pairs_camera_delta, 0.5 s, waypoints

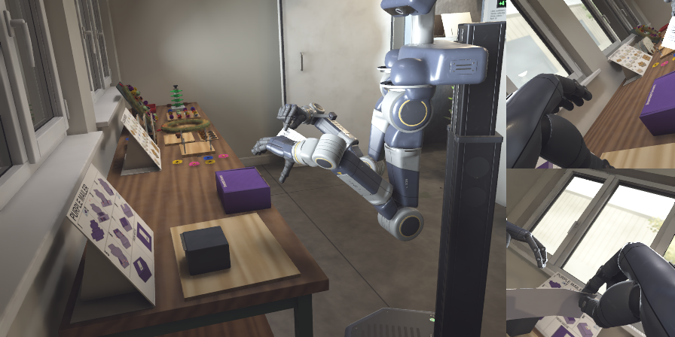R 112 -136 1450, -46 73 -51, -35 -68 -65, 0, tips 16 41 123, 17 51 125, 6 45 63, -10 43 56, -22 42 51. L 56 -12 1216, -38 58 72, 53 78 -35, 90, tips 14 6 125, 21 -99 125, 4 -99 125, -12 -100 121, -28 -99 105. Base. Camera 1346, -7 -95 -30

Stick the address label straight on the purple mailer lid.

R: position x=+0 y=+0 z=+0 thumb thumb_x=+6 thumb_y=+11 thumb_z=-4 index index_x=+2 index_y=-12 index_z=-5 middle middle_x=+0 middle_y=+0 middle_z=+0 ring ring_x=+0 ring_y=+0 ring_z=+0 little little_x=+0 little_y=+0 little_z=+0 | L: grip=-1 thumb thumb_x=+0 thumb_y=+0 thumb_z=+0 index index_x=+0 index_y=+0 index_z=+0 middle middle_x=+0 middle_y=+0 middle_z=+0 ring ring_x=+0 ring_y=+0 ring_z=+0 little little_x=+0 little_y=+0 little_z=+0 | base forward=+1 left=+10 turn_left=-4.6
